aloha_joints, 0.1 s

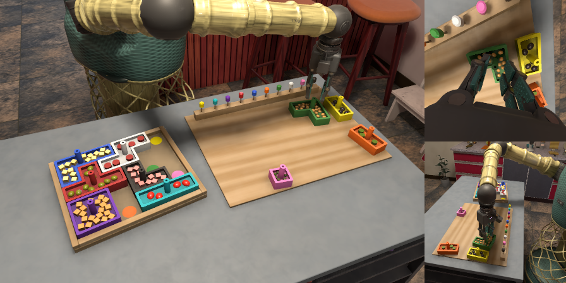R joints 111 13 71 90 -70 -77 -44, 739 128 95, 0 -1 -100, 91 42 0, 32. Torso joints 558. Base. Camera 1127 -778 748, -49 53 -69, 73 69 2
[1.932, 0.227, 1.234, 1.574, -1.213, -1.338, -0.765, 0.29, 0.558, 0.000, 0.000, 0.000]

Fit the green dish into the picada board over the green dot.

[1.924, 0.224, 1.224, 1.577, -1.221, -1.324, -0.762, 0.29, 0.558, 0.000, 0.000, 0.000]
